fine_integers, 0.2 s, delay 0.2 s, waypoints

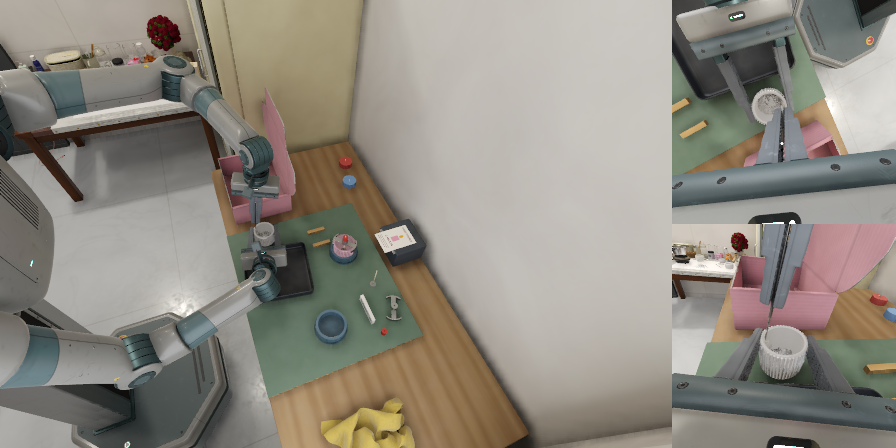R 573 129 51, 21 92 -34, 97 -23 -1, 65. L 554 133 123, -13 0 -99, -94 33 12, 4. Base. Camera 488 -554 989, 27 54 -80, 92 -38 6
57297,12938,5143,-16547,-13075,-11566,6468,55409,13260,12338,17520,-24744,-1111,354,0,0,0

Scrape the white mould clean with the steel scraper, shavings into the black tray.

57642,12911,4551,-16778,-13175,-11548,5562,55513,13878,9066,16556,-25282,-1506,0,-5,-12,1
